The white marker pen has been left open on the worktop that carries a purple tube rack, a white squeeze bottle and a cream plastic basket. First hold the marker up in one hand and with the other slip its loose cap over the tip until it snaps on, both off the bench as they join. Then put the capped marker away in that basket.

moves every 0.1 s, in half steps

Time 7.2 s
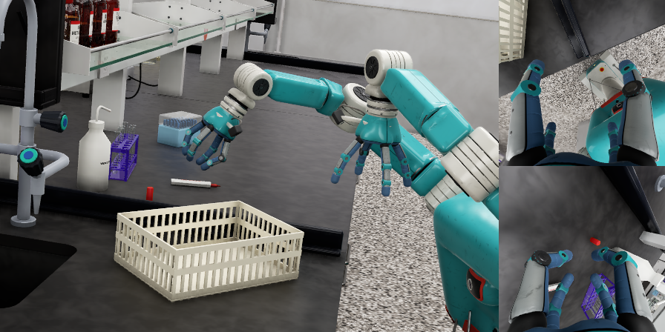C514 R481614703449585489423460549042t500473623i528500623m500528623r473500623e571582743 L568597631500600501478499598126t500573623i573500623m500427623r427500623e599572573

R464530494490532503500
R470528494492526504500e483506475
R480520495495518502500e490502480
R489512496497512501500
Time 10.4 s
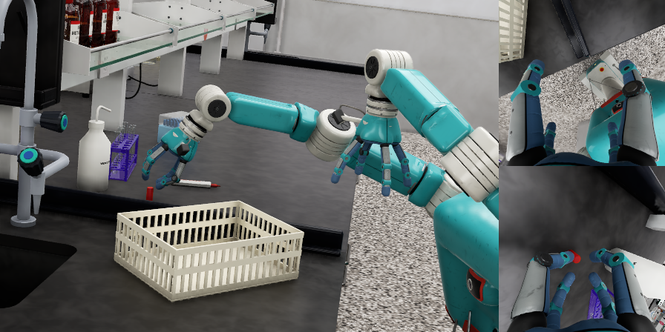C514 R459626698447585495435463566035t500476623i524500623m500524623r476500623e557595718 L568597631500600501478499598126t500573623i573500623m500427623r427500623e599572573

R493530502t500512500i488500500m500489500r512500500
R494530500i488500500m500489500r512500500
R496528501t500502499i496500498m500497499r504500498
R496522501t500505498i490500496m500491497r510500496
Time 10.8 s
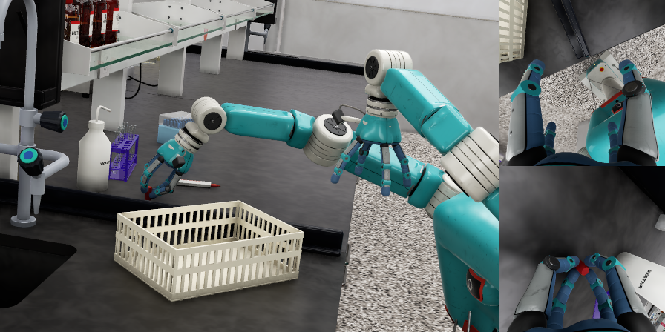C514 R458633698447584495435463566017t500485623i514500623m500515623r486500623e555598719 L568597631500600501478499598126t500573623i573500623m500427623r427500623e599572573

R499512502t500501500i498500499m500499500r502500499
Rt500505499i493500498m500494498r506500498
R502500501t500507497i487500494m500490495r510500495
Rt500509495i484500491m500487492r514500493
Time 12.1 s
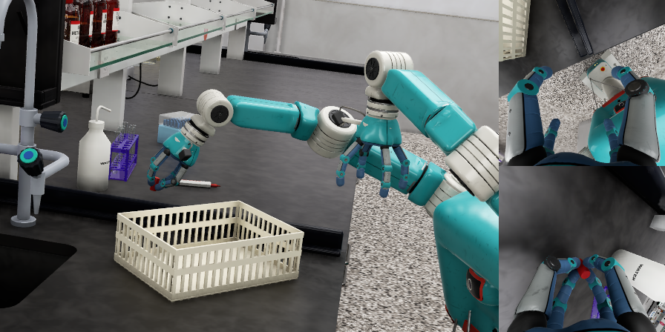C514 R462626698447585495435463566010t500488622i511500622m500512621r489500622e558594722 L568598628500600501478499598108t500561623i560500623m500440623r440500623e601571570

R570428488501500496500 L504502465500496500500t500494500i489500500m500511500r511500500e508500465
R579438479500500494500 L502504458500496500500t500495500i489500500m500511500r511500500
R586448467501500492500 L502506452500496500500t500495500i488500500m500512500r512500500
R588458455501500492500 L501504448500496500500t500493500i488500500m500512500r512500500
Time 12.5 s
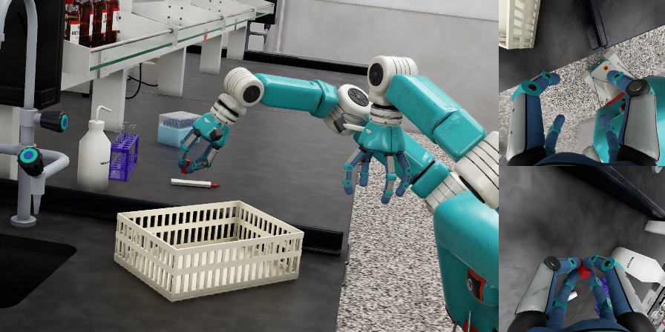C514 R480614692451587496433465566010t500488622i511500622m500512621r489500622e566581730 L568599619500600501475499597087t500553623i547500623m500453623r453500623e602571562

R583472444501500490500 L501504448500494500500t500492500i488500500m500512500r512500500
R581482437500500489500e524466493 L501504448500494500500t500492500i488500500m500512500r512500500
R581486431500500489500 L501504448500496500500t500492500i488500500m500512500r512500500
R583486432500500489500 L502504446500496500500t500491500i489500500m500511500r511500500
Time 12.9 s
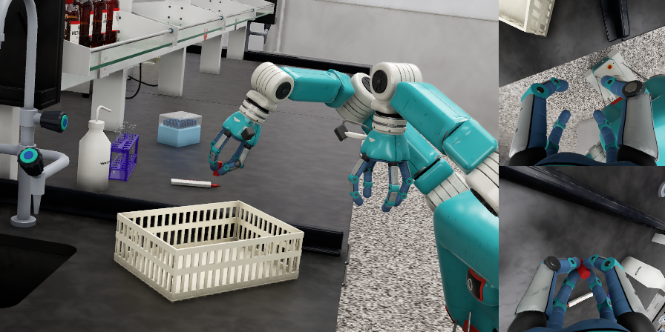C514 R497611678457590496431470566010t500488622i511500622m500512621r489500622e571574730 L568600607500600501471499596063t500543623i533500623m500467623r467500623e604573552

R579490432501500490500 L502506446498496499500t500488500i494500500m500506500r506500500e523500459
R578490430501498490500 L502504446498496499500t500488500i496500500m500504500r504500500e530494462
R579490426500498487500 L504502446500496500500t500496499i497500499m500503499r503500499e528498463
R575494427500500487500 L501504448500494500500t500492497i485500495m500515495r515500495
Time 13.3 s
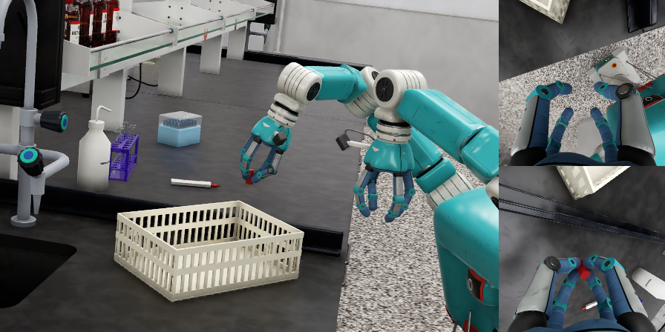C514 R512610664464593497428474565010t500488622i511500622m500512621r489500622e574569724 L568602597500600501469499595047t500532623i528500623m500472623r472500623e610573543

R570496423500500487500e508482448 L501506448t500496500i499500500m500501500r501500500
R568496420500500487500e508484441 L503506448500496500500t500492499i491500497m500509497r509500497
R567496418501500485500e505490436 L503504450500496500500t500484495i481500491m500519491r519500491
R565500419501500485500e504496434 L500504458499496502500t500501501i506500502m500494502r494500502
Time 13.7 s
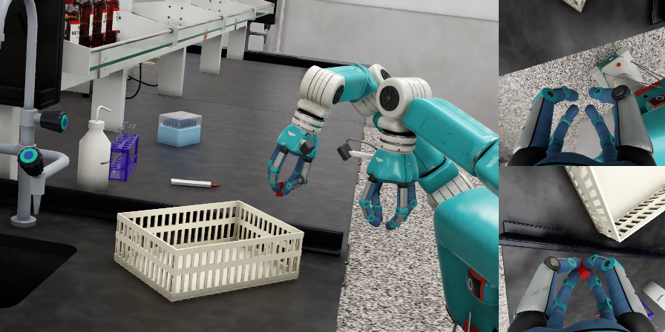C514 R527610647473596497426481565010t500488622i511500622m500512621r489500622e575566712 L568604585500600501465499594025t500522621i516500619m500484619r484500619e614575535

R563502418501500485500e507500431 L502502465499496502500i512500504m500488504r488500504
R563506418500500487500 L502500471
R558524425500500489500 L502500477500498500500t500503501
R552546438501500490500 L502500484
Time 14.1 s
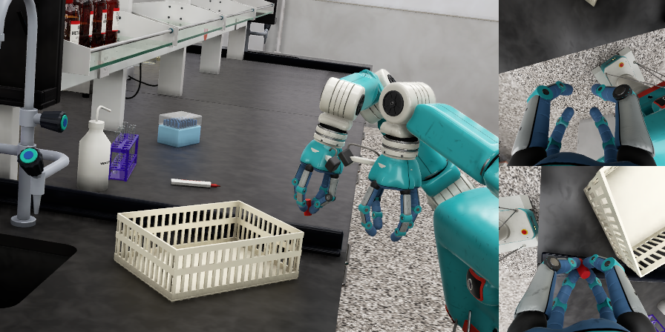C514 R541614628483599498425488565010t500488622i511500622m500512621r489500622e577567697 L568605578499600501463499593041t500528623i527500623m500473623r473500623e616577531

R536556458 L502498488
R522554478 L503498492
R512540491e495506496 L501498496498498499500
R506526496e499502497 L501498496
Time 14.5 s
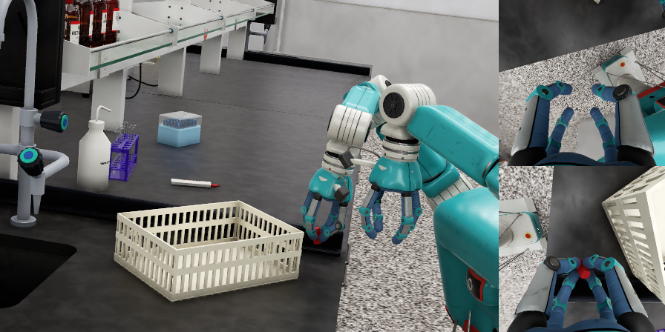C514 R545625623485599499425489565010t500488622i511500622m500512621r489500622e575570693 L568605576500600500462500593042t500528623i528500623m500472623r472500623e617578530

R504512499r514500492 L501496496
R502506501 L501496496
hold
hold
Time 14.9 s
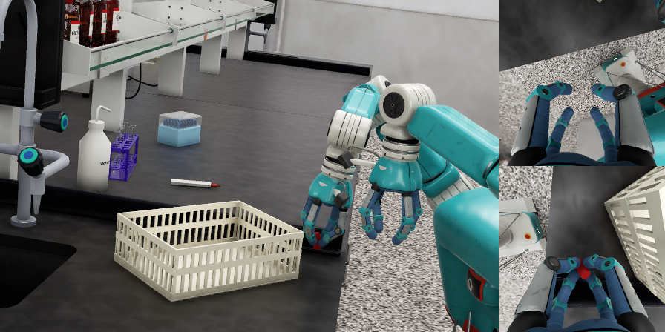C514 R545627623485599499425489565010t500488622i511500622m500512621r489500622e575570693 L568605576500600500462500593042t500528623i528500623m500472623r472500623e617578530

L502498501
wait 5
Rt500507497m500491496 L504494501
hold
hold
hold
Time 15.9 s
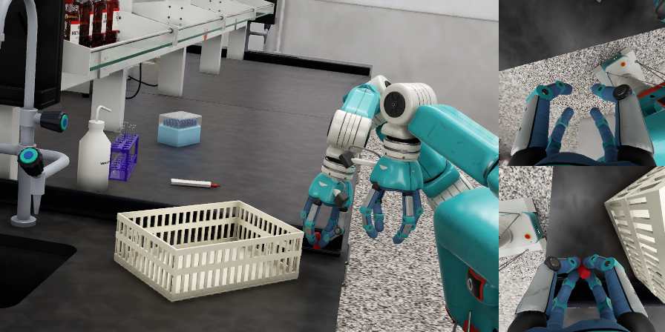C514 R545627623485599499425489565010t500488622i511500622m500511622r489500622e575570693 L568605576500600500462500593042t500528623i528500623m500472623r472500623e617578530

R504502499501500504500
R504510499500500511500
R504516499500500519500
R504520499500500523500
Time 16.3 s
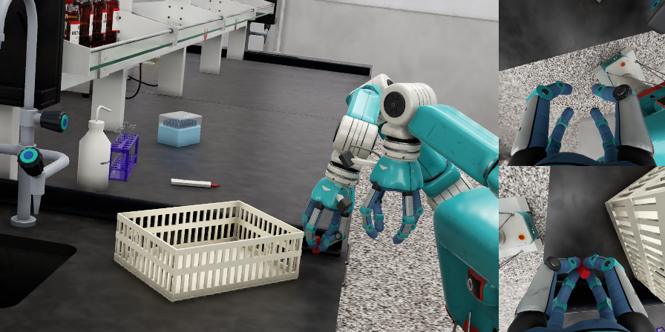C514 R546629623477597499426483565010t500488622i511500622m500511622r489500622e576568693 L568605576500600500462500593042t500528623i528500623m500472623r472500623e617578530

R504520499502500520500
R504518499500500511500
R502516501500500506500e490510499
R502512501e484514503
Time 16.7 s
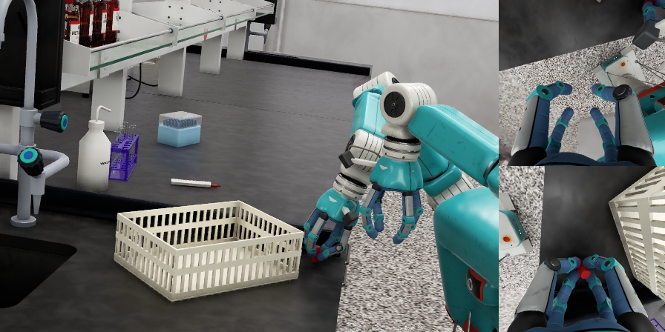C514 R546634623467594500428475565010t500488622i511500622m500511622r489500622e577568692 L568605576500600500462500593042t500528623i528500623m500472623r472500623e617578530

R502506501
R502500501
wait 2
Rt500504498i493500496m500496498r507500496
Rt500500501i499500500m500499500r501500500
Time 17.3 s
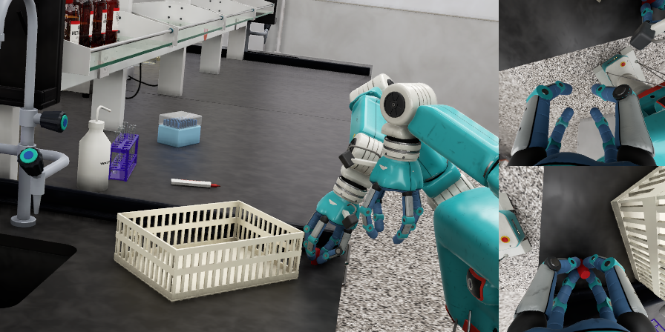C514 R546635623467594500428475565010t500488622i512500622m500511622r489500622e576569693 L568605576500600500462500593042t500528623i528500623m500472623r472500623e617578530

Rt500498500i501500500m500501500r499500500
Rt500497500i503500500m500503500r497500500
Rt500496500i504500500m500504500r496500500
Rt500492500i509500500m500509500r491500500
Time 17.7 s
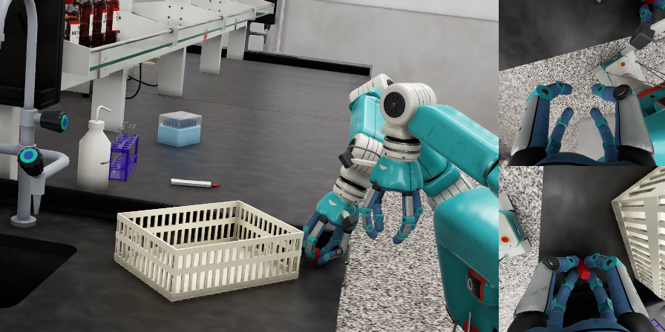C514 R546635623467594500428475565016t500485623i514500622m500514622r486500622e576569693 L568605576500600500462500593042t500528623i528500623m500472623r472500623e617578530

Rt500487500i514500501m500513501r486500501
Rt500487500m500512501
Rt500488501r492500501
Rt500490501
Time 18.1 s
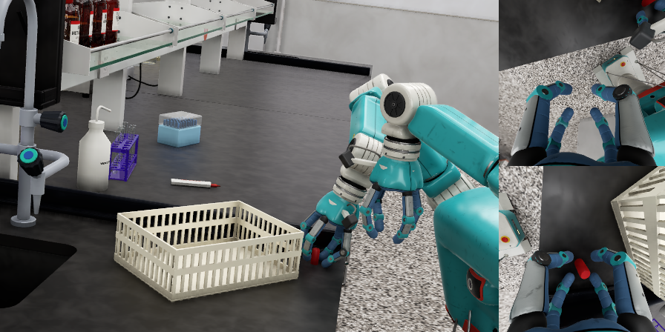C514 R546635623467594500428475565040t500474622i527500623m500527623r474500623e576569693 L568604576500600500462500593042t500528623i528500623m500472623r472500623e617578530

Rm500502500r497500500
Rt500493501
Rt500494502
Rt500499501i496500499m500496499r504500499
R503498499t500505500i490500497m500490497r510500497
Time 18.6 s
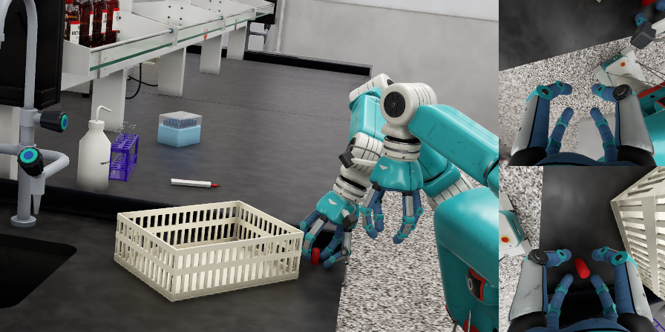C514 R546634623467594499428475565044t500470622i528500623m500528623r472500623e576569693 L568605576500600500462500593042t500528623i528500623m500472623r472500623e617578530

Rt500509498i485500495m500485495r516500495
R502488501t500500501i504500501m500504501r496500501
R504470501
R504444501
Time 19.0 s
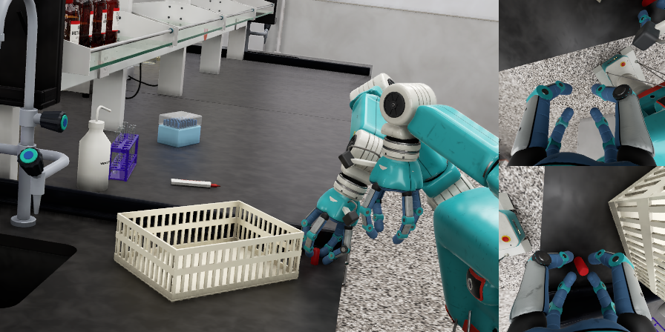C514 R546632623467594500428475565037t500473623i524500622m500524622r476500622e577568693 L568605576500600500462500593042t500528623i528500623m500472623r472500623e617578530

R506422502
R499410515t500495500i506500500m500506500r494500500
R487412536501500498500m500505500r495500500e494498536
R472434560e481506555
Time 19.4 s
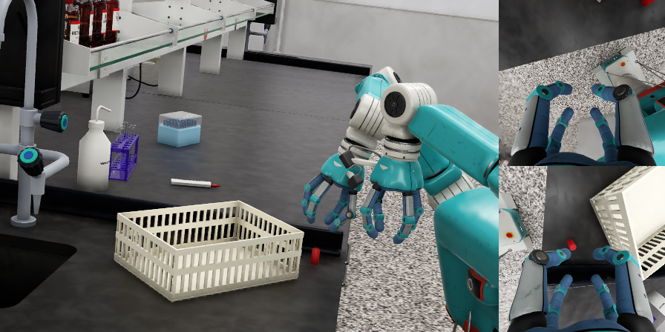C514 R546615626467595500428475565049t500468623i531500623m500531623r469500623e578566697 L568604576500600500462500593042t500528623i528500623m500472623r472500623e617578530

R457466580499500497500e480506569
R452484589e485504578
R449494592501500498500
R448496594501500496500 L499498504
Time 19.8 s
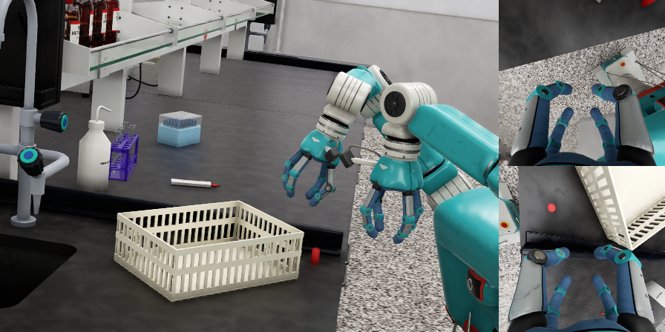C514 R535610645469595499427477565052t500467623i533500623m500533623r467500623e575567713 L568604576500600500462500593042t500528623i528500623m500472623r472500623e617578530

R448496594 L496500511
R450496593501500498500 L492500523
R450496593501500498500e500516561 L487502531
R448496594499500497500e503516558 L478504543
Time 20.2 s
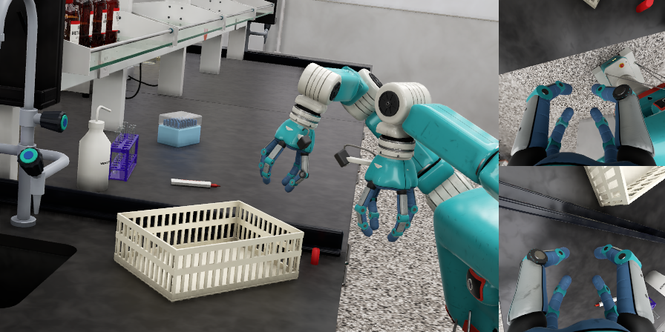C514 R526610662471596499427478564052t500467623i533500623m500533623r467500623e573571728 L567605579500600500462500593042t500528623i528500623m500472623r472500623e614577533

R450496593499500497500e502518554 L475504553
R450500595e500522549 L472506560
R452500595501500498500e502520543 L470506562
R452500595 L470506562
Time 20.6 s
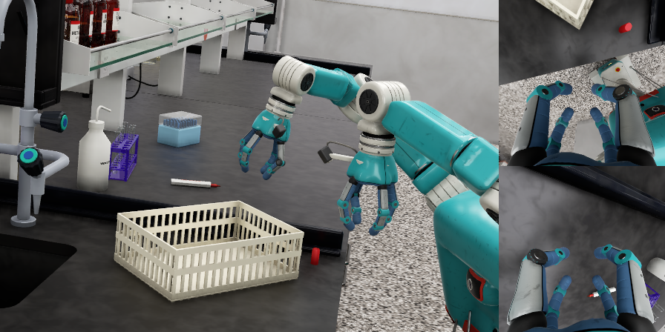C514 R514610685473596498426481564052t500467623i533500623m500533623r467500623e574576739 L560607592500600500462500593042t500528623i528500623m500472623r472500623e607576543

R452498593501500498500 L472506562
R452500593501500498500 L472506562
R452500593501500498500 L471506560
R452500595501500498500 L471506560
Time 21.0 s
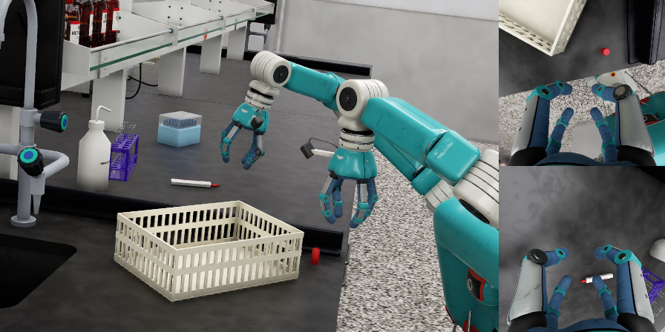C514 R503611706475597498425482564052t500467623i533500623m500533623r467500623e573581746 L553609606500600500462500593042t500528623i528500623m500472623r472500623e600577555

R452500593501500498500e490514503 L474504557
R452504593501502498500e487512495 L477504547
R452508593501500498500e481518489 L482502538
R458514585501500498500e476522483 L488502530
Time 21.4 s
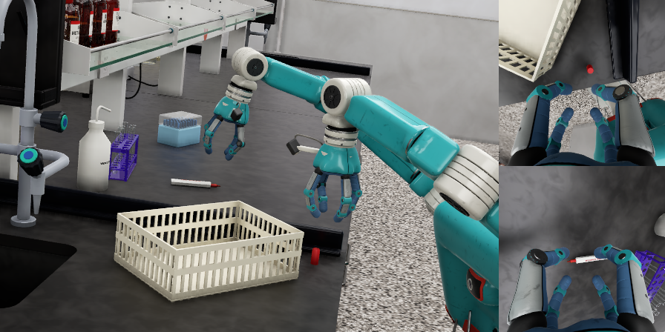C514 R493612726477597498425484564052t500467623i533500623m500533623r467500623e571584745 L548610616500600500462500593042t500528623i528500623m500472623r472500623e596578567

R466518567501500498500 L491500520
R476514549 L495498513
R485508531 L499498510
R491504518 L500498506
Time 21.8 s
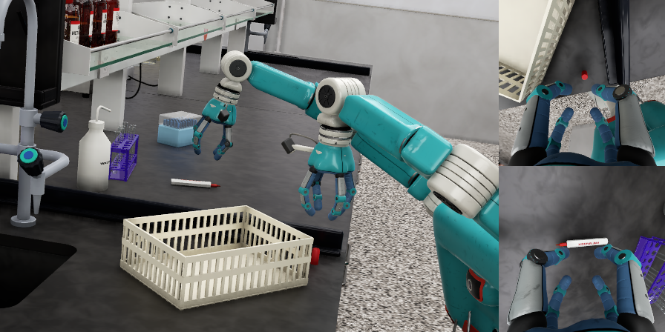C514 R487616738478598498425485564052t500467623i533500623m500533623r467500623e566588742 L546611620500600500462500593042t500528623i528500623m500472623r472500623e595579571

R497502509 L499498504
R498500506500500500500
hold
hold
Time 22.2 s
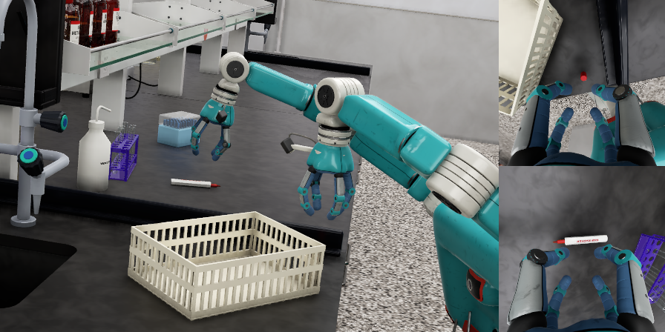C514 R486617739478598498425485564052t500467623i533500623m500533623r467500623e565589741 L546611620500600500462500593042t500528623i528500623m500472623r472500623e594579572

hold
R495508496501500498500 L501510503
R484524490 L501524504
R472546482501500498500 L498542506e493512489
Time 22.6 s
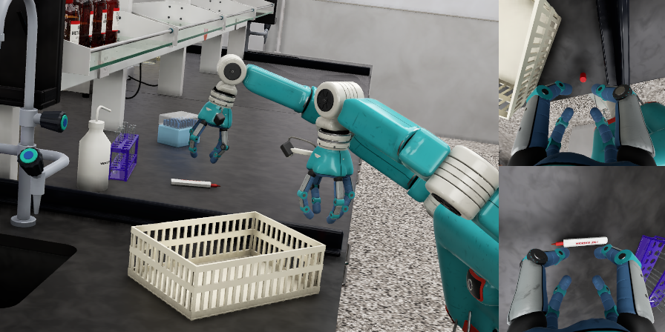C514 R484619738479598498425486564052t500467623i533500623m500533623r467500623e563591738 L546614621500600500462500593042t500528623i528500623m500472623r472500623e594580571

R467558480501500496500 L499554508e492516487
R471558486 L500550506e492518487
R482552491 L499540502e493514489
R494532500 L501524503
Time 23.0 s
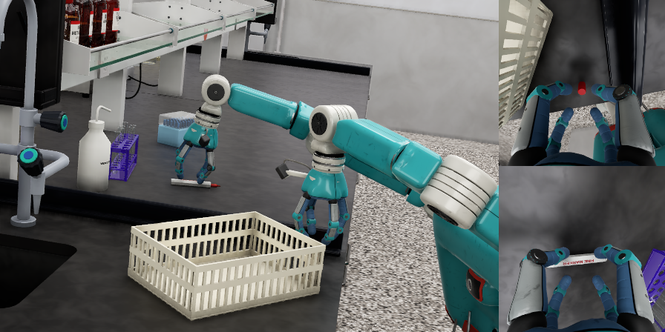C514 R478631735481598498424487564052t500467623i533500623m500533623r467500623e558598732 L545624622500600500462500593042t500528623i528500623m500472623r472500623e592583568

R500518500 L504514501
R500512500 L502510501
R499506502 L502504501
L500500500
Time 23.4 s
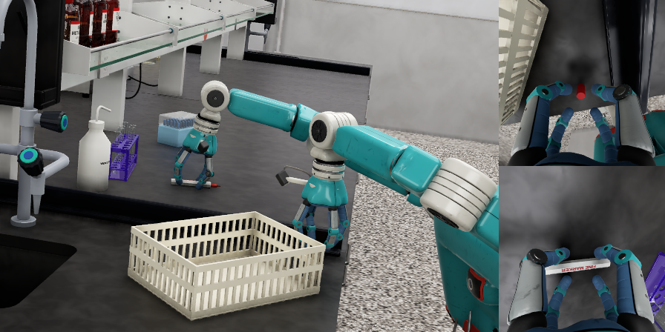C514 R478635735481598498425487564052t500468623i533500623m500533623r467500623e558599734 L546627622500600500462500593042t500528623i528500623m500472623r472500623e592584568

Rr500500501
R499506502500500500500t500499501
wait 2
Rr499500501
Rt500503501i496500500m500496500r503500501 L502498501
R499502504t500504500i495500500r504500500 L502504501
